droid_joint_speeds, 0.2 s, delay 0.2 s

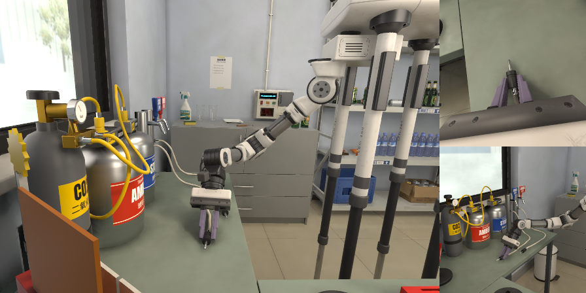R joints 19 45 -88 101 58 -60 160, 584 441 16, -5 65 -76, 100 9 1, 20. Torso joints 686. Base. Camera 464 1021 390, 16 -96 -22, -99 -17 3

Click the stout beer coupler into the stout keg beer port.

[-0.11, 0.29, 0.16, 0.20, 0.13, -0.26, 0.21, 1.00, 0.002, 0.000, 0.000, 0.00]
